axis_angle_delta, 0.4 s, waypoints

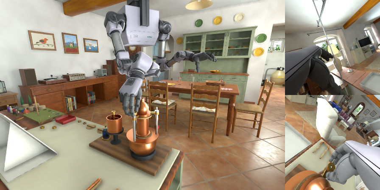R 587 -328 263, 0 0 -100, 58 -82 0, 29, tips 13 24 125, 22 68 125, 5 67 125, -11 40 61, -27 38 56. L 457 249 426, 66 -26 -71, -75 -13 -65, 96, tips 15 12 123, 26 -105 124, 5 -106 125, -16 -106 122, -40 -102 103. Base. Camera 1072 -551 467, -85 46 -25, 48 88 -1

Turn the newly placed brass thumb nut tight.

right position: 0.0 -0.1 0.1; rotation: 0.00 -0.01 1.00 56.5; gripper: 3.1; thumb: 0.2 0.1 0.0; index: 0.0 0.0 0.0; middle: 0.0 0.2 0.0; ring: 0.0 0.0 0.3; little: 0.0 0.0 0.3
left position: 0.0 0.0 0.0; rotation: 0.23 -0.34 0.91 0.1
base: 0.0 0.0 0.0
